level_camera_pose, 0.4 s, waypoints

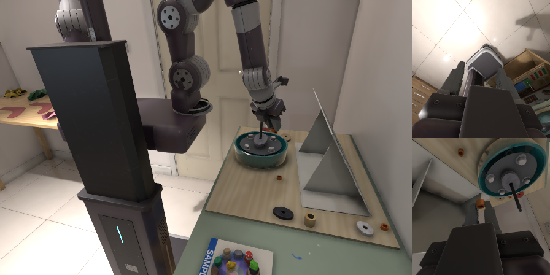R 214 353 725, 37 86 36, -70 1 71, 17. L -519 361 1082, 0 100 0, 94 0 33, 66. Base. Camera 1367, -3 47 88, 100 6 0
R553588431537586536430501571017 L370590521500600500594500533066 B500500500

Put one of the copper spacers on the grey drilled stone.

R549584458530585543418500557000
